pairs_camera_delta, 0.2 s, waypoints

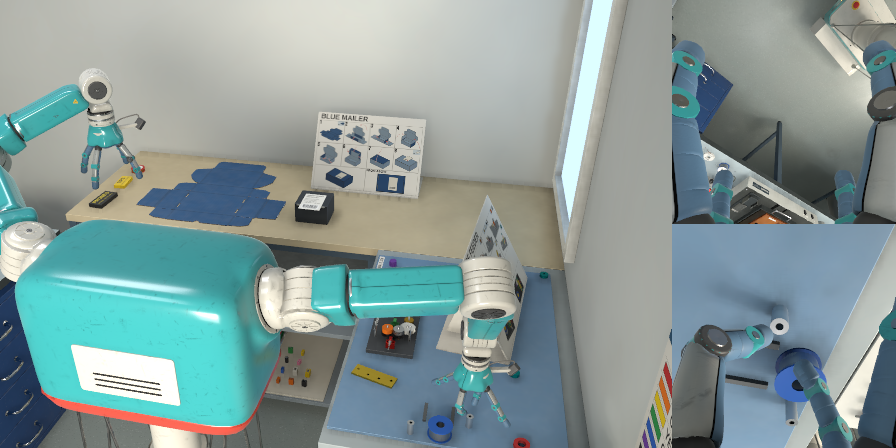R 300 410 1507, 0 87 49, -68 36 -64, 26, tips 0 -20 123, 94 0 111, 0 20 123, -96 0 109. L -545 -127 1622, 0 87 49, 98 11 -19, 126, tips 0 73 123, 73 0 123, 0 -73 123, -73 0 123. Base. Camera 1175, 0 -87 -49

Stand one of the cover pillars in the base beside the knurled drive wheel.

R: position x=+0 y=+1 z=+1 rotation rx=+0.0 ry=-0.2 rz=-0.1 grip=-1 thumb thumb_x=+0 thumb_y=+1 thumb_z=+0 index index_x=+2 index_y=+0 index_z=-2 middle middle_x=+0 middle_y=-1 middle_z=+0 ring ring_x=-1 ring_y=+0 ring_z=-1 | L: position x=+0 y=+0 z=+0 | base forward=+0 left=+0 turn_left=+0.0
